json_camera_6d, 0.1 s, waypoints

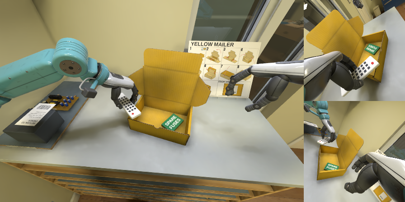R 249 -6 326, -25 69 68, -44 -71 55, 48, tips 15 15 124, 21 78 125, 4 78 125. L -96 7 441, 0 73 68, -81 40 -43, 34, tips 15 -21 124, 20 -70 125, 4 -70 126. Base. Head 14 43. Camera 1314, 0 -73 -68
{"right": {"position": [0.249, -0.006, 0.326], "rotation": [-0.862, 0.164, -0.480, -0.443, -0.705, 0.554], "gripper": 0.048, "thumb": [0.015, 0.015, 0.124], "index": [0.021, 0.078, 0.125], "middle": [0.004, 0.078, 0.125]}, "left": {"position": [-0.096, 0.007, 0.441], "rotation": [0.589, 0.554, -0.589, -0.808, 0.400, -0.432], "gripper": 0.034, "thumb": [0.015, -0.021, 0.124], "index": [0.020, -0.070, 0.125], "middle": [0.004, -0.070, 0.126]}, "base": [0.000, 0.000, 0.000], "head": [0.251, 0.748]}

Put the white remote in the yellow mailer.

{"right": {"position": [0.249, -0.007, 0.326], "rotation": [-0.861, 0.168, -0.479, -0.444, -0.708, 0.549], "gripper": 0.047, "thumb": [0.015, 0.015, 0.124], "index": [0.021, 0.078, 0.125], "middle": [0.004, 0.078, 0.125]}, "left": {"position": [-0.075, 0.008, 0.440], "rotation": [0.514, 0.581, -0.630, -0.858, 0.350, -0.377], "gripper": 0.020, "thumb": [0.018, -0.047, 0.117], "index": [0.021, -0.055, 0.121], "middle": [0.004, -0.061, 0.123]}, "base": [0.000, 0.000, 0.000], "head": [0.262, 0.745]}
